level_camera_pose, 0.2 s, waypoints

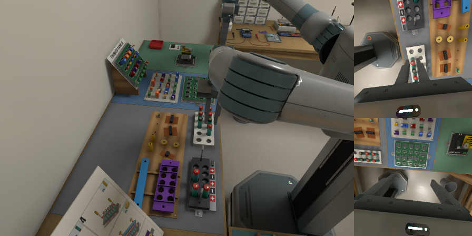R 223 402 995, 0 100 0, 18 0 98, 128. L 146 561 619, 0 100 -1, -99 0 11, 24. Base. Camera 669, 2 67 75, 100 -3 0
R556600499500600500518500598128 L536640405500600499401500511024 B500500500

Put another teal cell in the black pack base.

L538645409500600500401500510024 B499500500
